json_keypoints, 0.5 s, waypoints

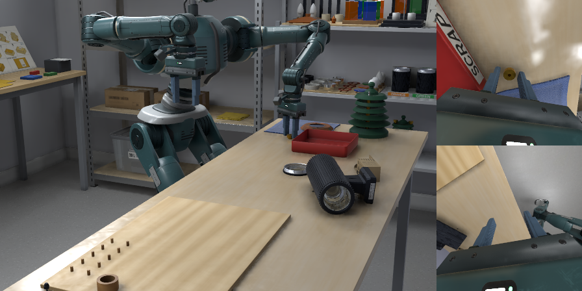R 443 -408 988, 0 0 -100, -99 -17 0, 61. L 366 167 770, -1 -2 -100, -98 20 0, 38. Base. Camera 1691 -1503 1311, -69 67 -27, 70 71 -1
{"right": {"points": [443.6, -408.1, 1108.3, 483.2, -401.8, 988.2, 403.7, -415.2, 988.4]}, "left": {"points": [366.3, 169.5, 890.1, 337.4, 173.4, 770.2, 393.8, 161.6, 770.1]}, "base": [0.0, 0.0, 0.000]}

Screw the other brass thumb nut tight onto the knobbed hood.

{"right": {"points": [443.3, -407.8, 1108.8, 483.0, -401.5, 988.7, 403.4, -414.8, 988.9]}, "left": {"points": [366.3, 169.7, 890.2, 355.9, 169.6, 770.2, 375.4, 165.4, 770.2]}, "base": [0.0, -0.1, 0.000]}
